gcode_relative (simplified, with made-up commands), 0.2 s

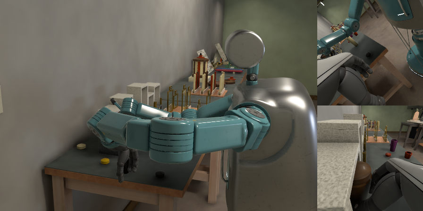R 680 -258 108, 58 -22 -78, -37 -93 -2, 38, tips 23 -1 124, 20 52 124, 4 52 124. L 442 257 142, 0 -1 -100, 8 100 -1, 61, tips 15 -8 124, 21 -85 125, 4 -84 125. Base. Camera 45 1150 612, 30 -92 -25, -95 -32 1

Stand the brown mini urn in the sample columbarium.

T1 G91 G1 X-3.9 Y-0.1 Z0.1 A0.0 B0.0 C0.0 S23.1
T2 G91 G1 X0.0 Y0.0 Z0.0 A0.0 B0.0 C0.0 S61.2
